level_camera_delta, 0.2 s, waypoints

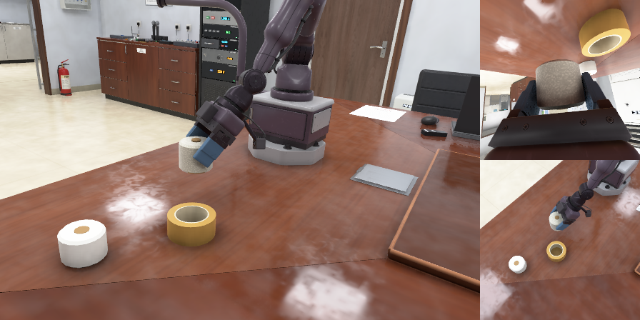R -73 248 674, -58 77 -28, 44 0 -90, 69. Camera 374, 2 36 93, 100 -6 0

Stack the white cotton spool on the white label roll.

R467500457500485500490
